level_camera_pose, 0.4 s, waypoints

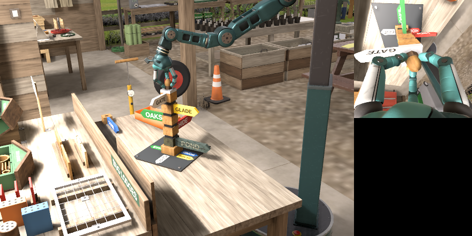R -71 512 1719, 16 97 16, 88 -21 43, 30, tips 0 -23 152, 20 12 152, -21 12 151. Base. Camera 892, -2 38 93, 100 5 0
R482628680516597516588479543030t500500500i500500500m500500500 B500500500

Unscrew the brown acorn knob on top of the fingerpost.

R483628680499598522529479593013t500521490i476486484m525485486
